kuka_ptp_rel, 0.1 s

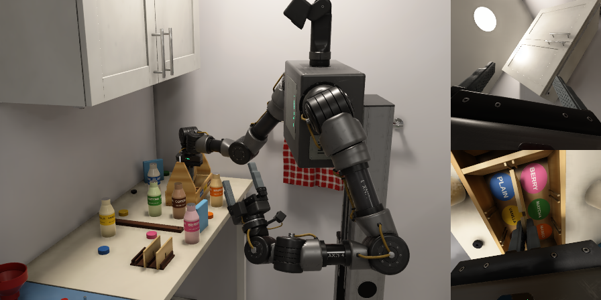R joints 28 21 24 64 35 -99 37, 493 -591 77, 1 -1 -100, 97 -22 1, 6. L joints -25 22 9 121 -31 63 111, 299 242 380, 26 -58 77, 57 -55 -61, 110. Torso joints 936. Base. Camera 342 1519 824, 0 -96 -28, -100 1 -1

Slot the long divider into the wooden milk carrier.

R: PTP_REL {A1 -0.12, A2 -0.09, A3 0.10, A4 0.10, A5 0.04, A6 0.06, A7 -0.03}
R: GRIP(0.2)
L: PTP_REL {A1 -0.13, A2 0.01, A3 0.11, A4 0.05, A5 0.03, A6 0.13, A7 0.05}
